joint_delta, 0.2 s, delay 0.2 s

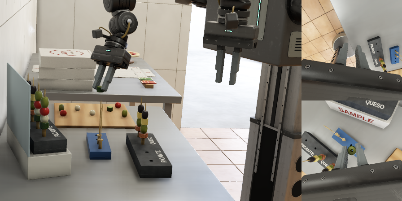R joints 99 35 -113 126 -53 -30 -37, 511 -158 183, 44 25 -86, 50 -87 0, 21. L joints 131 43 -127 129 -66 19 -154, 421 300 299, 0 0 -100, 57 -82 0, 20. Torso joints 842. Camera 1108 1099 490, -51 -83 -24, -86 51 7

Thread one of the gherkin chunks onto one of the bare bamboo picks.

R514399504505458487622497 L500499501500501500502500
